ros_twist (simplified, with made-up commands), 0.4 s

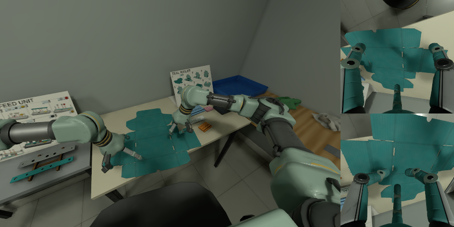R 504 -157 936, 11 23 -97, 42 87 26, 41, tips 0 -28 147, 24 14 147, -24 14 147. L 425 100 939, 13 -26 -96, -39 87 -29, 142, tips 0 82 147, 71 -41 147, -71 -41 147. Base. Camera 109 -22 1412, 74 -19 -65, -25 -97 0

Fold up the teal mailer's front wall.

right_twist: {linear: {x: 0.000, y: 0.000, z: 0.000}, angular: {x: 0.00, y: 0.00, z: 0.00}}
right_gripper: {position: 0.041}
right_thumb: {thumb_x: 0.000, thumb_y: 0.000, thumb_z: 0.000}
right_index: {index_x: 0.000, index_y: 0.000, index_z: 0.000}
right_middle: {middle_x: 0.000, middle_y: 0.000, middle_z: 0.000}
left_twist: {linear: {x: -0.008, y: 0.005, z: -0.001}, angular: {x: 0.02, y: 0.00, z: 0.01}}
left_gripper: {position: 0.142}
left_thumb: {thumb_x: 0.000, thumb_y: 0.000, thumb_z: 0.000}
left_index: {index_x: 0.000, index_y: 0.000, index_z: 0.000}
left_middle: {middle_x: 0.000, middle_y: 0.000, middle_z: 0.000}
cmd_vel: {linear: {x: 0.000, y: 0.000}, angular: {z: 0.000}}
